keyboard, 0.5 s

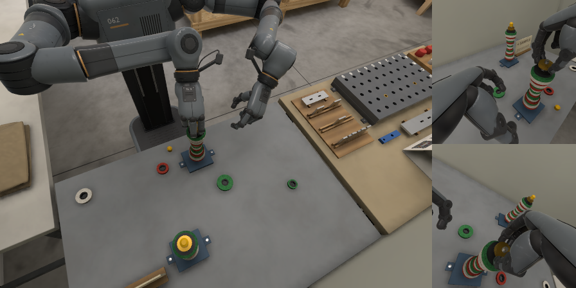R -27 528 364, 0 100 0, 12 0 -99, 26, tips 17 26 123, 25 68 125, 6 69 124, -13 42 57. L 94 563 428, -57 82 4, -5 -9 99, 39, tips 17 -8 116, 27 -84 117, 6 -43 75, -13 -40 66. Camera 1555, 5 87 49, 100 -6 0

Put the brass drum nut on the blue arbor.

R> d1 q23 z2 thumb -1 -12 3 index 1 8 1 middle 0 8 2 L> x1
